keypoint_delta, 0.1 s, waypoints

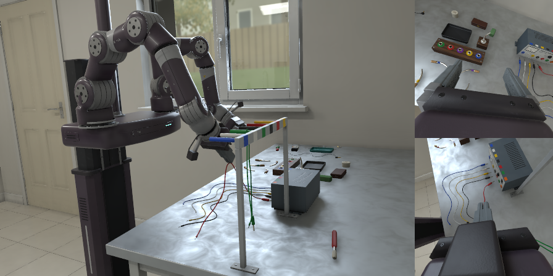R 54 254 1060, 44 73 53, 78 -1 -63, 1. L 179 283 1513, 72 61 -32, -38 -3 -92, 94. Base. Camera 1243, -1 18 98, 100 6 0

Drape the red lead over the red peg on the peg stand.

R516419471519498488510498491 L500500501 B500500500
